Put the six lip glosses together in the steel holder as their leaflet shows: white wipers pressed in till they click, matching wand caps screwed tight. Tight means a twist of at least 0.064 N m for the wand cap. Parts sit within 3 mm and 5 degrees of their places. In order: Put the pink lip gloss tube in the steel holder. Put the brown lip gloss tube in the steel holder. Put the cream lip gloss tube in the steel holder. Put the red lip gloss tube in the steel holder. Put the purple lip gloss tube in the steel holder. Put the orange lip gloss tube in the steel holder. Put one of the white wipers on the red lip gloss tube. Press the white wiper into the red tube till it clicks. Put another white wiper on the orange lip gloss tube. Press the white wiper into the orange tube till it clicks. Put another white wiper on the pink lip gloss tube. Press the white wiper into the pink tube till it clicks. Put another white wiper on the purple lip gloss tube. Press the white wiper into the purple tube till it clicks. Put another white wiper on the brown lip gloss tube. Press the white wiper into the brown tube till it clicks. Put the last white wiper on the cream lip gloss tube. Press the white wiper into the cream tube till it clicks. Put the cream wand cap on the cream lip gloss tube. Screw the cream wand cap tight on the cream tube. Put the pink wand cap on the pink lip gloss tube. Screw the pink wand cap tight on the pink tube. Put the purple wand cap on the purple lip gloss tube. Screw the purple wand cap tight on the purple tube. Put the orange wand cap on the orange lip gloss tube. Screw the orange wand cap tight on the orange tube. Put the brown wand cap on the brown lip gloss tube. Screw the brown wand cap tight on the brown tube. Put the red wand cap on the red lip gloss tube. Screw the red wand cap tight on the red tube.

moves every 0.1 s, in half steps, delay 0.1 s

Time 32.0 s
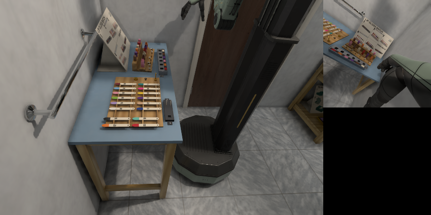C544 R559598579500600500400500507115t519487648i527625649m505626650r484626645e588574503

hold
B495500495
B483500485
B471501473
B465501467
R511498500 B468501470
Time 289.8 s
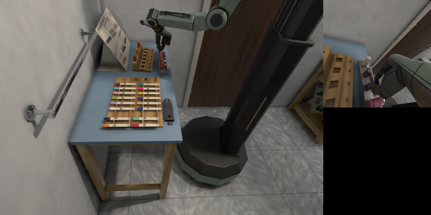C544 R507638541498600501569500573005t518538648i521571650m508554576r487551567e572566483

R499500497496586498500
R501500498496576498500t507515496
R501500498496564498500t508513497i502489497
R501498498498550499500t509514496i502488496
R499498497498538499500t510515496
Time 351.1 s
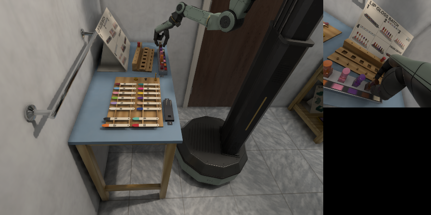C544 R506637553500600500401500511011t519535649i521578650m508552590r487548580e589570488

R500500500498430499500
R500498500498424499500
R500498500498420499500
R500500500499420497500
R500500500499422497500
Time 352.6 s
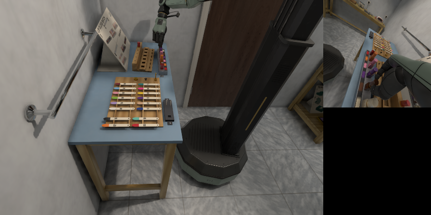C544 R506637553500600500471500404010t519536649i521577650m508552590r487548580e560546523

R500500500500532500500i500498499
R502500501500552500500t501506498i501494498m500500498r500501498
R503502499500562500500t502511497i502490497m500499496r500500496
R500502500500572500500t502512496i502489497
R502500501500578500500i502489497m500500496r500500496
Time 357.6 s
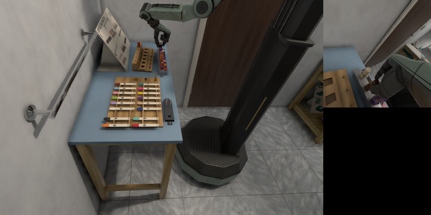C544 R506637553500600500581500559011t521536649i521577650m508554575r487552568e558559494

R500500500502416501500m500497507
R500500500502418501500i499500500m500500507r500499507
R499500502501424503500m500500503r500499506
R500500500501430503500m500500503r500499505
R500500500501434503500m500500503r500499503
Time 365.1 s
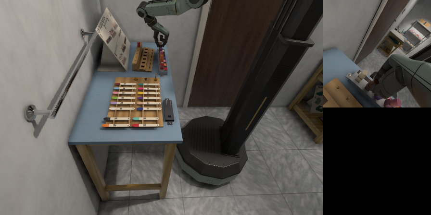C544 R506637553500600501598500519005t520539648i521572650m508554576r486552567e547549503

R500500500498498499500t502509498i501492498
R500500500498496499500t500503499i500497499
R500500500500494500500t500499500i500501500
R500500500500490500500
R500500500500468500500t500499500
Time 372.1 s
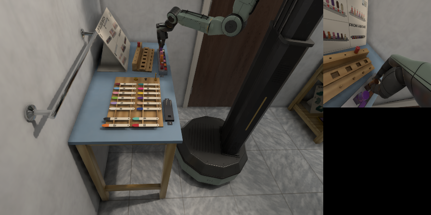C544 R506638554499600500467500594005t519539648i521573650m508554576r486551567e592571479

R500500500501562498500
R498500499498566499500
R498500499498570499500
R500500500499578497500
R500500500499582497500
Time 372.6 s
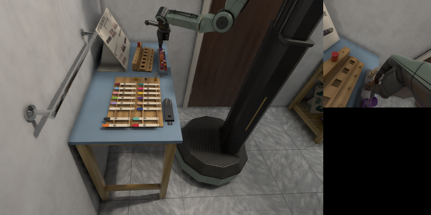C544 R506638553498600500526500596005t519539648i521573650m508554576r486551567e579568484

R498500499499584497500
R499500497497584497500
R501500498496578498500
R500500500498572499500
R500500500496566498500
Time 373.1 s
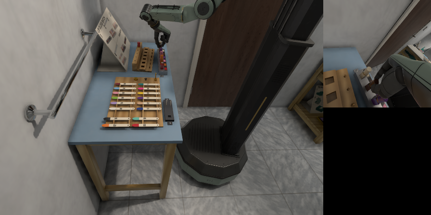C544 R506638553499600501587501550005t519539648i521573650m508554576r486551567e556557495

R503500499496542498500
R503498499496516498500
R501498498498504499500
hold
hold
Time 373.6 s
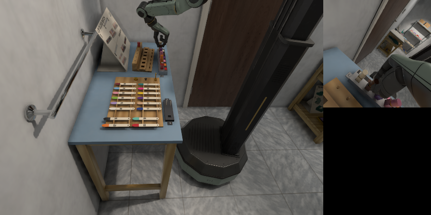C544 R506638553500600501598500519005t520539648i521573650m508554576r486551567e546548503

R500500500500498500500t502510497i501490497
R499500502500496500500t501504499i501496499
R500500500500494500500t500499500i500501500
R502500501500490500500
R502500501500468500500t500499500
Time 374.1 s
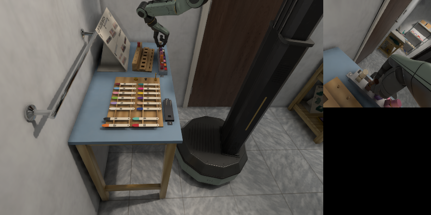C544 R506638553500600501598500521006t520538649i521574650m508554576r486551567e547549503

R500500500500446500500t500499500i500501500
R501500498500436500500t500498500i500502500
R501500498500426500500t500498500
R502502501502418501500
R500502500502416501500t500499500m500499506r500498505
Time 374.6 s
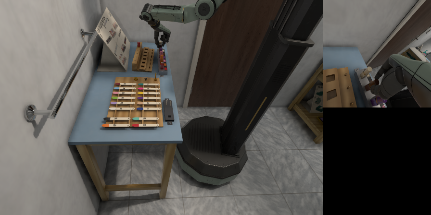C544 R506638553500600499575501566010t519536649i521576650m508554576r486551567e561560492

R500500500502418501500m500499505r501499506
R500500500502422501500i499501500m500499509r500500508
R500500500501428503500m499500505r500499507
R500500500501432503500m499501505r500499506
R500500500501434503500m500500503
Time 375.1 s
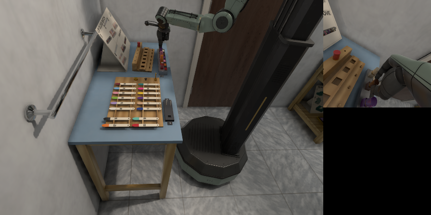C544 R506638554501600499509501600011t519535649i520578650m508552585r486550576e582569482

R500500500501442503500m500500503
R500498500501448503500
R500500500499448502500m500500502r500499501
R499500502499450502500m500500502
R499500502501452503500
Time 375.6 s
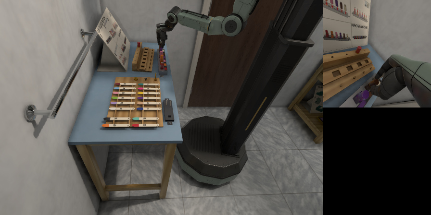C544 R506638553501600499455501589011t519535649i520578650m508553588r486549579e593571479

R500500500502454501500
R500500500500454500500
R500500500499452502500
R500500500499452502500
R500500500498452499500
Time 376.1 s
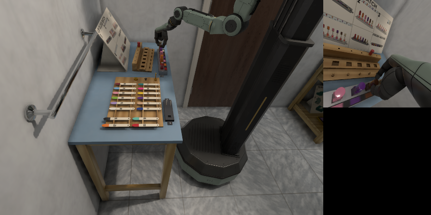C544 R506638554500600500420500559011t519535649i520578650m508552590r486548580e594571480

R499500502498452499500
R499500502500450500500
R500500500500444500500
R500498500500440500500
R500500500498438499500
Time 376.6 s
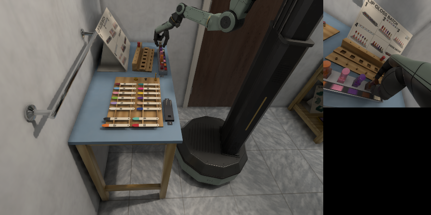C544 R506638553500600500401500514011t519535649i520578650m508552590r486548580e590570488

R500500500498432499500
R500500500498426499500
R498500499499422497500
R498500499499420497500
R500498500499420497500
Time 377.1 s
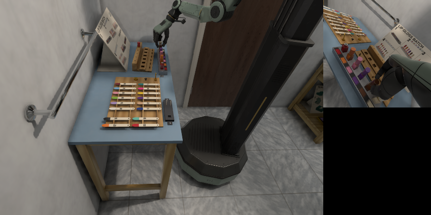C544 R506638553500600501414500449011t519535649i520578650m508552590r486548580e579563505

R501498498499426497500
R501498498499434497500
R501498498499440497500
R501498498499460497500
R500498500501484498500
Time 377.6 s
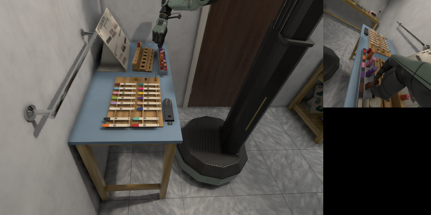C544 R505638553499600500465500406011t519535649i520578650m508552590r486548580e562548522

hold
hold
R503500499498502499500t500501500i500499500
R500502500498504499500t500504500i501496500
R499502502500506500500t500505500i501495500
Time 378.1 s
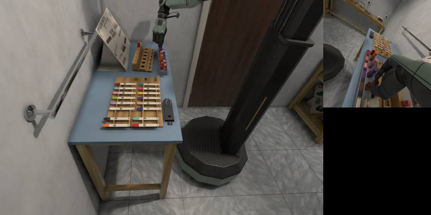C544 R506637553500600500472500404011t519535649i520578650m508552590r486548580e560545524

R500502500500510500500i501495500
R501500498500530500500t500501500i500499500
R501500498500550500500t501506498i501494498m500500499r500500499
R502502501500560500500t501512496i501489496m500499496r500500496
R502502501500568500500t502515495i502486495
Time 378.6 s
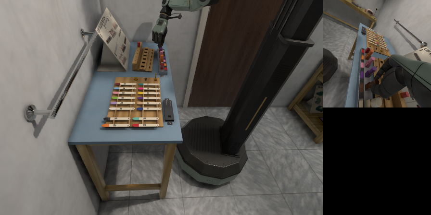C544 R505638553501600500450500413006t519538649i521574650m508553590r486548580e566552519

R500502500502576501500m500500496r500500496
R500500500502582501500m500500496r500500497
R503500499502580501500t503514496i502487496m500500496r500500497
R503500499501576503500m500500496r500501497
R500500500501572503500m500500496r500501497
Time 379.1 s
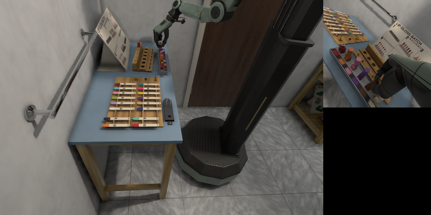C544 R506638553501600499405501468004t519539648i522573650m508552583r486548574e582565500

R499500502502564501500
R500502500502558501500m500500496r500501497
R500502500502558501500
R500500500502556501500
R501500498502550501500m500502499r500501498
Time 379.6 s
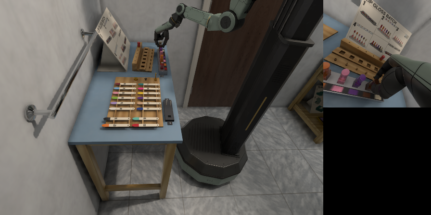C544 R506638554500600499404500528004t519539648i522573650m508552577r486550569e591570485

R500500500502548501500
R500500500501546498500
R500500500501546498500
R501500498500548500500
R501500498500548500500
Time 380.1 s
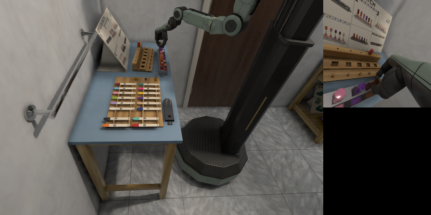C544 R506638554500600499427501569005t519539648i522573650m508554576r486551567e594571479

R500502500501548498500
R500500500501548498500
R500500500502550501500t504515496r500501500
R500500500500554500500
R501500498500556500500
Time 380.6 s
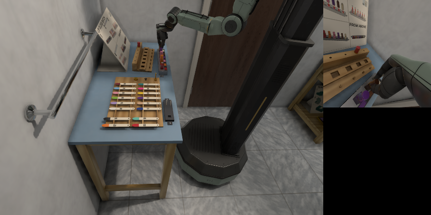C544 R506638554499600500467500594005t519539648i522573650m508554576r486551567e592571479

R498500499500558500500
R498502499499566497500
R498502499499572497500
R498502499498574499500
R500502500498580499500
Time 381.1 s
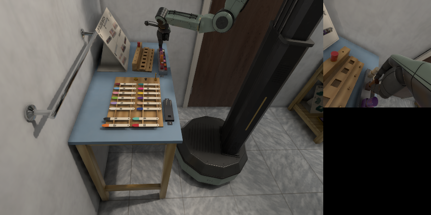C544 R506638553499600501527500596005t519540648i522573650m508554576r486552567e578568484

R501502498498584499500
R501502498497578497500
R501500498497566497500t507514496i501487496
R501500498496552498500
R503500499498540499500
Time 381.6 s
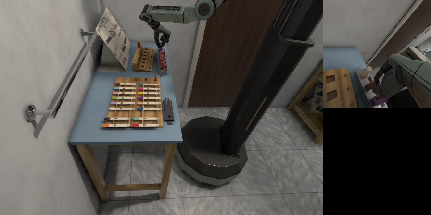C544 R506638553499600501584500554004t516540648i522572650m508554576r486552567e557558494

R502500501498526499500t509514496
hold
hold
R499500502499508502500
R499500502499516502500
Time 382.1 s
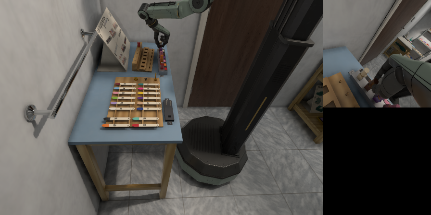C544 R506638553500600501593500536004t517540648i521572650m508554576r486552567e551553499

R499502502498518499500
R497502501498518499500
hold
hold
hold
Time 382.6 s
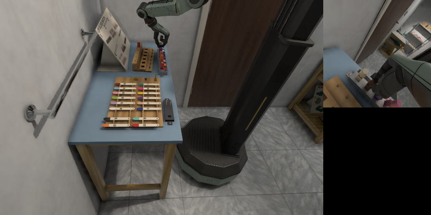C544 R506638553500600500597500523003t519541648i521572649m508554576r486552567e547549502

R499502502500504500500t504507498i501494498
Rt499500500i500500501
R499500502499504502500t500499500i500501500
R499500502499504502500
R501498503500504500500t501499500i500500499
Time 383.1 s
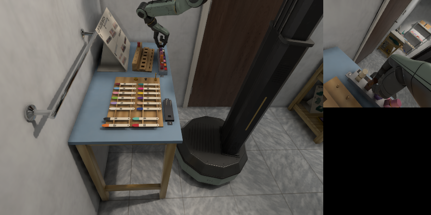C544 R506638553500600500598500520005t517540648i521573650m508554576r486552567e546548503

R499492502500498500500t501499500i500501500
R497484501500484500500t501496500i499504500
R496476500500468500500t501496500i499505500
R484474502500452500500m500500501r500500501
R467476506500440500500t501498500m500501504r500498505
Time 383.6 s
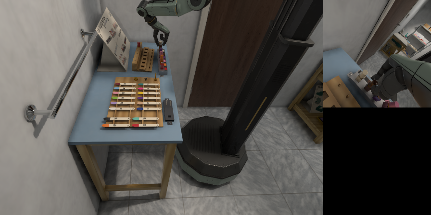C544 R506635553500600500595500531011t518536648i521577650m508554576r486552567e550552500

R450488511500436500500m500498508r500497508
R436500514502434501500t501499500m500496507r500497508
R428504516502434501500m500499507r500499506
R428504516502434501500m499500506r500500504
R428504516501434503500t500499501m499502504r500500503
